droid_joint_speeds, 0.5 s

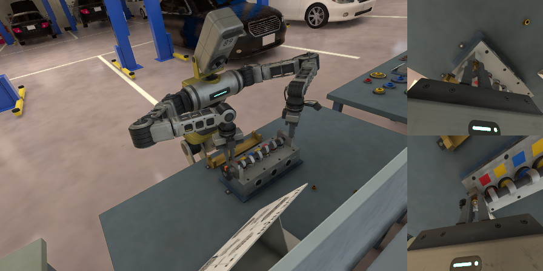R joints 105 46 -96 123 -78 89 -85, 352 -146 156, 0 0 -100, 31 95 0, 12. L joints 105 43 -98 110 -79 89 97, 408 157 156, 0 0 -100, 51 -86 0, 12. Torso joints 377. Base. Camera 912 -536 758, -73 38 -57, 54 83 -14

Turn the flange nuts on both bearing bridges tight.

[0.11, -0.01, -0.11, 0.00, 0.04, -0.06, 1.99, 1.00, -0.09, 0.01, 0.12, -0.01, -0.04, 0.07, -1.59, 1.00, -0.003, 0.000, 0.000, 0.000]
